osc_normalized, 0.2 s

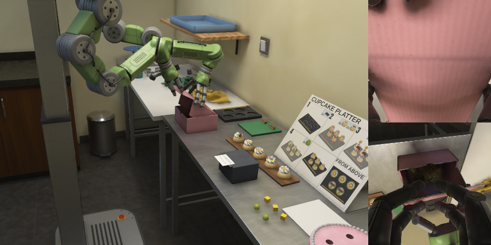R 428 -4 212, 42 22 -88, 0 97 24, 13, tips 18 -14 147, 18 15 147, -18 15 147, -18 -14 147. L 516 30 144, -45 0 -89, 0 100 0, 126, tips 18 89 136, 18 -91 135, -18 -90 136, -18 89 136. Base. Camera -58 -1480 724, 31 86 -40, 94 -33 2

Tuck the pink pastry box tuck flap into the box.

[-0.047, -0.002, -0.088, -0.007, -0.029, -0.015, 0.79, 0.000, 0.000, 0.000, 0.000, 0.000, 0.000, 0.000, 0.000, 0.000, 0.000, 0.000, 0.000, 0.000, 0.000, 0.000, 0.000, 0.000, 0.000, -1.00, 0.000, 0.000, 0.000, 0.000, 0.000, 0.000, 0.000, 0.000, 0.000, 0.000, 0.000, 0.000, 0.000, 0.000, 0.000]
